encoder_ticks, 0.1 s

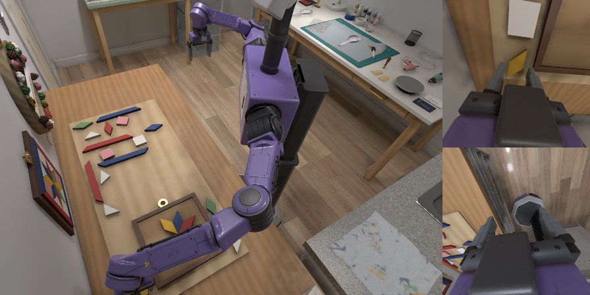R joints 143 104 58 132 36 146 -144, 330 -390 187, 0 0 -100, -88 -47 0, 94. L joints 139 80 21 67 -48 -90 -57, 426 667 56, 0 0 -100, -90 -44 0, 47. Torso joints 750. Base. Camera 247 828 934, -4 -64 -77, -100 -2 7
3671,3232,2704,3555,2459,3714,409,94,3633,2959,2290,2808,1500,1027,1394,47,750,0,0,2048

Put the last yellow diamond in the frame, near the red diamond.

3671,3232,2704,3555,2459,3714,408,94,3624,2958,2289,2807,1498,1040,1388,47,750,0,0,2048
